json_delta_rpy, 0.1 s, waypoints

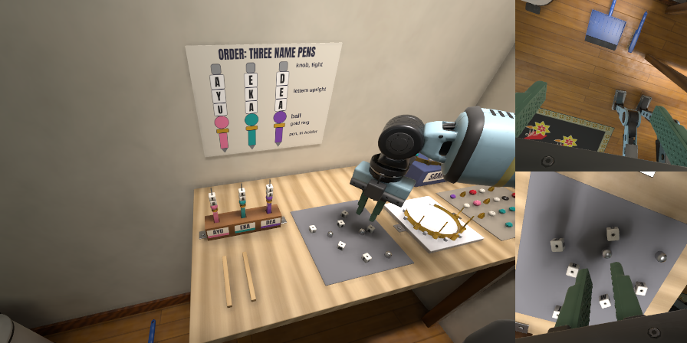R 474 -397 79, 0 0 -100, -88 -47 0, 21. L 489 381 246, 0 0 -100, 0 -100 0, 110. Base. Head -18 36. Camera 222 -27 463, 77 -25 -59, -31 -95 0

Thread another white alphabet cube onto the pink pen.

{"right": {"position": {"x": -3.9, "y": -15.4, "z": -8.0}, "rotation": {"roll": 0.0, "pitch": 0.0, "yaw": -4.0}}, "left": {"position": {"x": 0.1, "y": 0.2, "z": -0.1}}, "base": {"forward": 0.0, "left": 0.3, "turn_left": 0.0}, "head": {"pan": 0.3, "tilt": 0.1}}
